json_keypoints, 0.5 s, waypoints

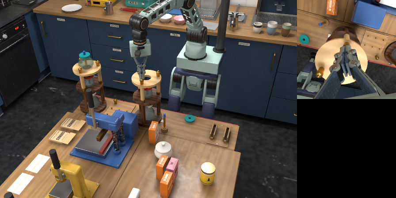R 578 -142 335, 0 0 -100, 51 -86 0, 0. Base. Camera 1775 402 1172, -74 -31 -60, -37 93 -3
{"arm": {"points": [578.0, -141.6, 455.1, 572.4, -133.1, 335.2, 582.7, -150.2, 335.1]}, "base": [0.0, 0.0, 0.000]}

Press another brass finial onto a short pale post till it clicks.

{"arm": {"points": [577.9, -141.5, 437.5, 572.5, -133.0, 317.5, 582.9, -150.1, 317.5]}, "base": [0.0, 0.1, 0.000]}
